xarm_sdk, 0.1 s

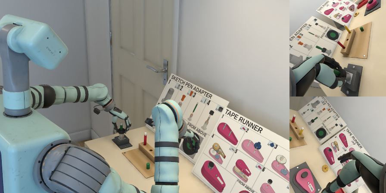R 499 -133 225, 0 0 -100, 100 0 0, 81, tips 13 -10 103, 18 89 104, 3 90 105. L 625 369 69, 0 0 -100, -71 70 0, 23, tips 14 -23 104, 20 -59 105, 5 -58 105. Camera -273 -811 851, 61 69 -38, 75 -66 0
right.set_servo_cartesian([499.0, -132.7, 224.8, -179.9, 0.1, 90.0])
right.set_gripper_position(850)
right.move_thumb(12.6, -10.3, 103.3)
right.move_index(17.8, 89.0, 104.3)
right.move_middle(3.4, 89.6, 105.3)
left.set_servo_cartesian([625.2, 368.7, 68.6, 180.0, 0.3, -134.6])
left.set_gripper_position(246)
left.move_thumb(13.9, -22.6, 104.4)
left.move_index(19.8, -58.8, 105.2)
left.move_middle(4.7, -58.2, 105.2)

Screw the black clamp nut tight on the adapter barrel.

right.set_servo_cartesian([498.7, -132.6, 225.0, -179.8, 0.1, 90.0])
left.set_servo_cartesian([625.2, 368.5, 68.5, 180.0, 0.3, -135.2])
left.set_gripper_position(269)
left.move_thumb(13.9, -22.3, 104.4)
left.move_index(19.8, -60.8, 105.2)
left.move_middle(4.7, -60.2, 105.2)
